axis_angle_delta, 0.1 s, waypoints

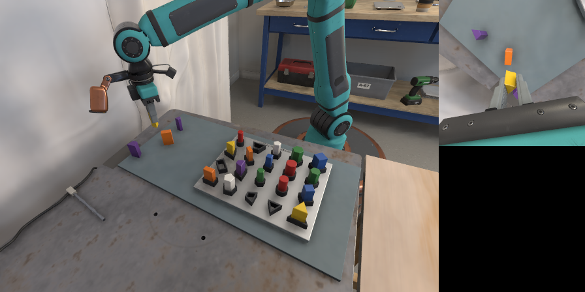R 694 -411 865, 1 -1 -100, 39 92 0, 18. Camera 1021 134 1244, -58 -49 -65, -61 79 -6

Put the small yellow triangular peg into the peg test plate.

position: 0.3 7.6 0.6; rotation: 0.06 0.05 1.00 9.0; gripper: 0.0
